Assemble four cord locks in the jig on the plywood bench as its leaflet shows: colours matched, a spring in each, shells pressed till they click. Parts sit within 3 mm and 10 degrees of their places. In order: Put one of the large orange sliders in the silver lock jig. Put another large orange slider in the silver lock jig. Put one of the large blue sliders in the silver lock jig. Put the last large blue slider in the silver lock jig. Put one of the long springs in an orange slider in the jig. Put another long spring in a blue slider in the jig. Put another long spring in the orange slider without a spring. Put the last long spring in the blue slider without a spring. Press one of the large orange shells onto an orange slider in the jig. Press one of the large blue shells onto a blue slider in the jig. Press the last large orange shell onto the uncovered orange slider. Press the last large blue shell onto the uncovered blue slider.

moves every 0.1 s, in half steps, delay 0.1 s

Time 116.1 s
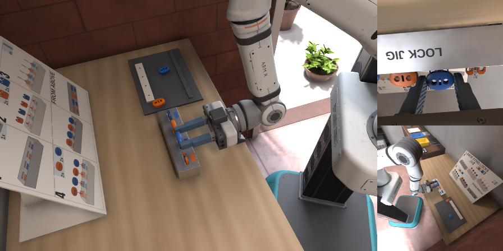C550 R484648363405509472528501404037e523552388

R500508500
R500506500
R500506500
hold
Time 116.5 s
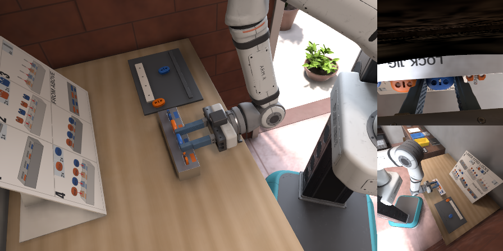C550 R484650363404509472528501404037e522554388

R502502500
R502498500
R500494500
R500492500
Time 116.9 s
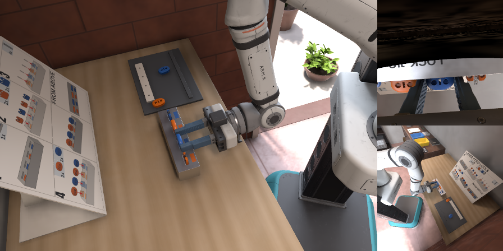C550 R484650363404509472528501404037e522554388

hold
hold
hold
R500504498
